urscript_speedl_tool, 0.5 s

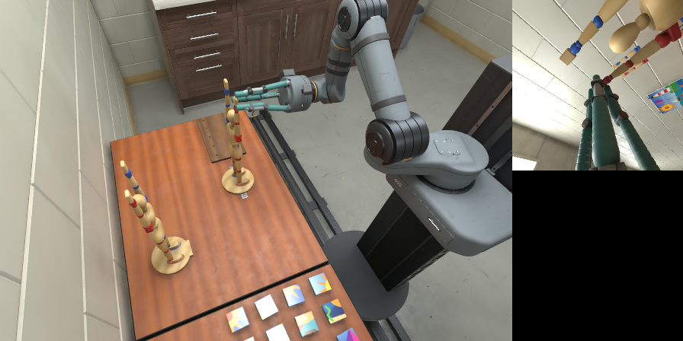R -44 499 616, -92 -15 -36, -13 99 -7, 22. Base. Camera 920, 0 79 61, 100 0 0

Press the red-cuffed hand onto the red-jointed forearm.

speedl(in_tool([0.000, 0.001, 0.000, 0.00, 0.00, 0.00]), a=5)
rq_move(136)
set_base([0.000, 0.000, 0.000])
